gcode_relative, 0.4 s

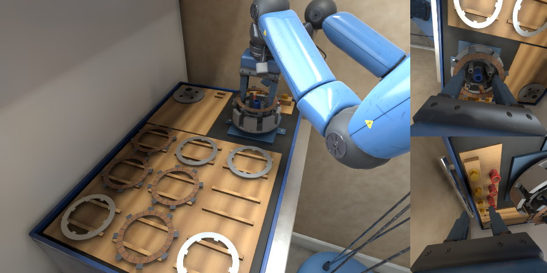R 518 -201 87, 48 13 -87, -25 97 0, 46. L 478 -50 106, 8 -4 -100, 97 25 6, 64. Base. Camera 208 501 476, 49 -59 -64, -80 -60 -6

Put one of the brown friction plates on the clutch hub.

T2 G91 G1 X2.7 Y-4.2 Z-13.5 A1.9 B3.1 C0.1 S66.6
